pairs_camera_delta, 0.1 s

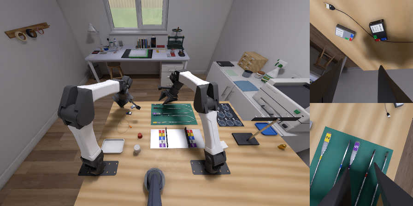R 49 -9 760, -47 69 56, -49 -73 49, 44. L -213 12 784, -29 29 91, -67 61 -41, 64. Camera 1517, 0 -70 -72

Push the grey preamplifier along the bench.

R: position x=-16 y=+8 z=+5 rotation rx=-4.7 ry=+1.3 rz=+0.5 grip=+1 | L: position x=+21 y=-5 z=+10 rotation rx=+0.5 ry=-0.7 rz=+5.8
